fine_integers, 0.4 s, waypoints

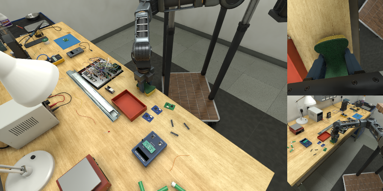R 612 -426 17, -1 0 -100, -71 71 1, 45. Camera 1158 -374 603, -64 -8 -77, -4 100 -7
61227,-42626,1749,11975,-28992,-55,4489

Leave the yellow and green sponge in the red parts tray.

64353,-39870,1457,11984,-28960,-115,4355
